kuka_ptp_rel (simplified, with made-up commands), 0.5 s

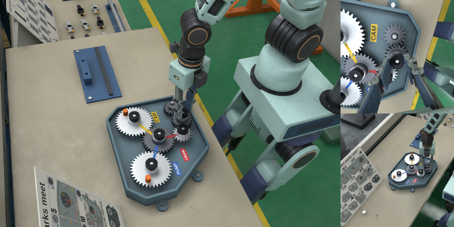R joints -12 9 -20 145 6 26 -127, 299 -32 101, 0 0 -100, -91 -41 1, 31. Torso joints 405. Base. Camera 605 551 828, -27 -60 -75, -94 34 7

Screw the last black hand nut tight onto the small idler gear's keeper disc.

GRIP(46.0)
